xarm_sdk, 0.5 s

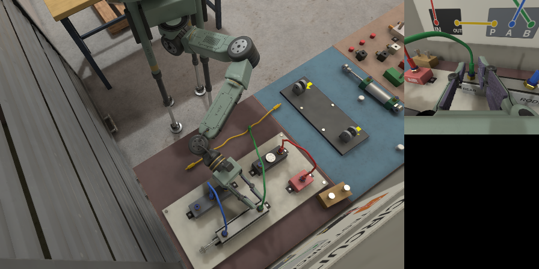R 978 22 104, 89 41 -17, 42 -91 0, 27. Base. Camera 1121 -121 960, -44 7 -90, 33 94 -9
arm.set_servo_cartesian([978.5, 22.1, 104.5, 178.9, -80.3, 26.0])
arm.set_gripper_position(188)
base.move(0.0, 0.0, 0.0)

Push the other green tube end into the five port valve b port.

arm.set_servo_cartesian([882.3, -24.1, 121.4, 193.6, -68.8, 8.7])
